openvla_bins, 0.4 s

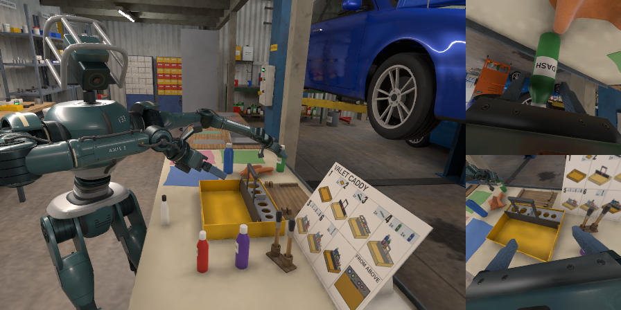R -67 44 873, 62 42 66, 61 27 -74, 110. L 271 -3 1591, 65 50 58, -51 -29 81, 68. Base. Camera 588, 4 -95 -31

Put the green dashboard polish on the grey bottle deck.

128 128 128 128 128 128 255 131 130 131 130 129 127 158 128 128 128
